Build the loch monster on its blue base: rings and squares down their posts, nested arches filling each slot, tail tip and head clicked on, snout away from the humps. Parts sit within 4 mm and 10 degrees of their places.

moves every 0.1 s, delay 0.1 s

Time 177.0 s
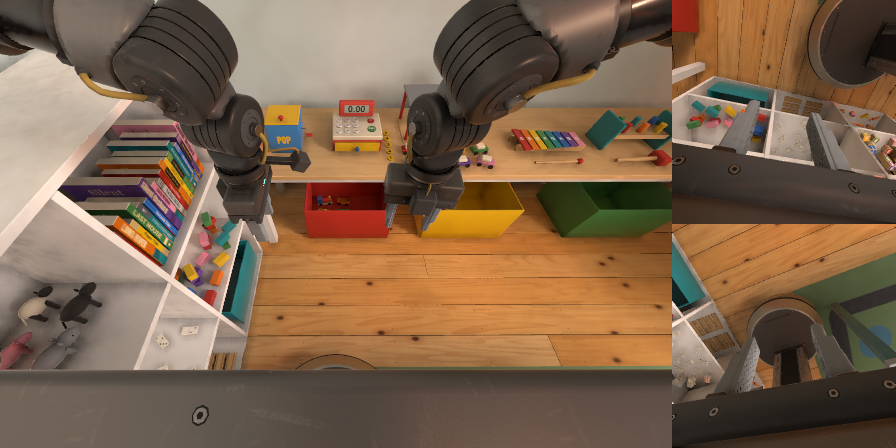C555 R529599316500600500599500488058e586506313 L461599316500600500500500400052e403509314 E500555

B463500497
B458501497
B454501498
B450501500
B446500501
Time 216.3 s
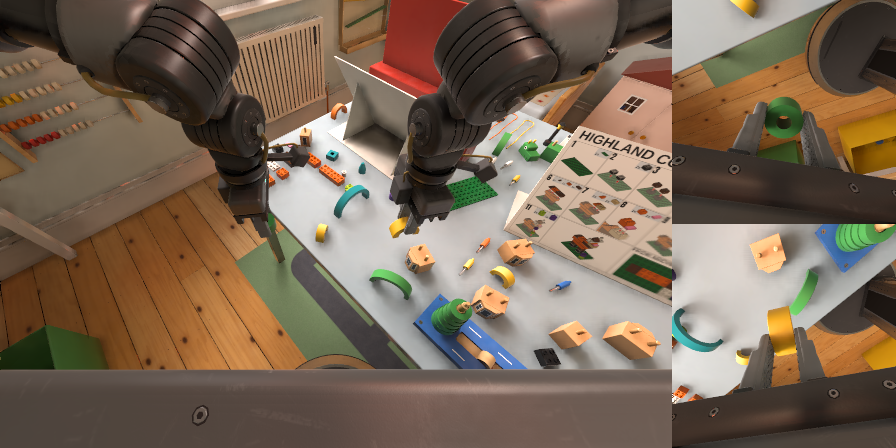C555 R529599317500600500520500402024e586506315 L461599317500600500513500401037e404508316 E500555

hold
hold
B500500498
B500500491
B500500480
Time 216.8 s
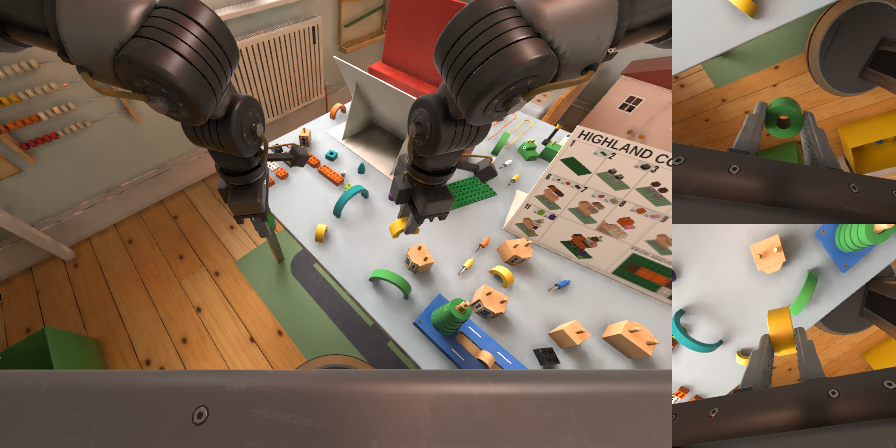C555 R529599317500600500520500402024e586506315 L461599317500600500513500401037e404508316 E500555

B500500469
L502500500 B500500460
R502500499 B500500451
B500500444
B499500437
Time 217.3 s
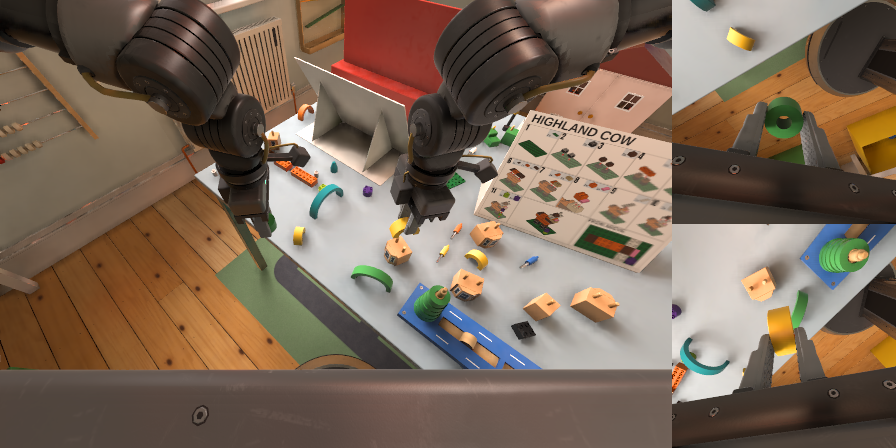C555 R529599317500600500520500402024e584506317 L461599317500600500514500401037e402508314 E500555

B499500430
L501499499 B499500424
B500500421
R501500500 B500500419
B499500418
